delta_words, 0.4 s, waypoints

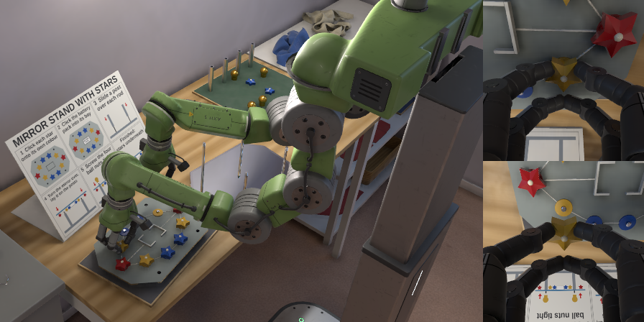R -143 1041 1134, -9 99 5, -50 0 -86, 15, tips 19 -15 145, 18 17 146, -18 5 141, -18 -5 142. L -223 1116 999, -11 99 5, -50 -1 -86, 15, tips 19 16 146, 18 -16 146, -18 -4 142, -18 6 142. Base. Camera 1172, 5 64 77, 100 -8 0

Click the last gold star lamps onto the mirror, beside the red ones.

R right 0 close 15t500528484i500458473m500472482r500527481 L right 1 down 10 near 1 close 15t499470483i499541473m500528481r500471481 B500500500
